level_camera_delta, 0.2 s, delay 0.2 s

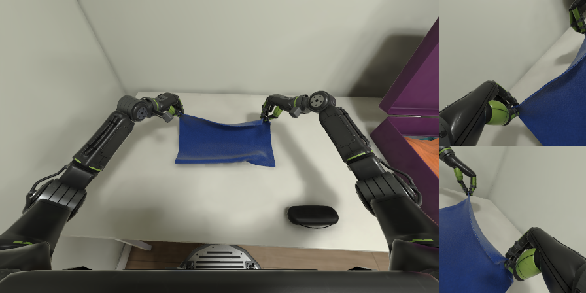R 185 472 531, -35 92 15, -56 -34 76, 0, tips 16 31 124, 22 47 125, 5 45 125, -12 47 122, -28 49 109. L -171 463 537, 17 93 32, -39 36 -84, 0, tips 16 -42 125, 22 -57 127, 4 -44 124, -12 -47 122, -28 -49 109. Base. Head 0 52. Camera 585, 0 79 61, 100 0 0

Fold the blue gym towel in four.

R500460482500500500500t503536483i496480489m501491494r500501500l500500500 L499458483t504462477i496527487m501508495r500499500l500500500 E499500
